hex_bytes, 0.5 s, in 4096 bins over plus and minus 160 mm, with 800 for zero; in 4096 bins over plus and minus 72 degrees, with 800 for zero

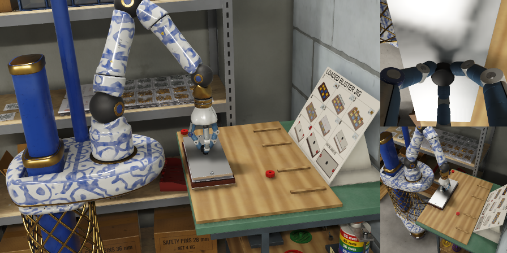R 8 681 1436, -1 100 -1, 92 0 -40, 24, tips 0 -19 147, 15 9 146, -19 11 146. Base. Camera 766, -3 39 92, 100 6 0

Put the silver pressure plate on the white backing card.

8047ED823800800800F04800800800800800800800800800800800800
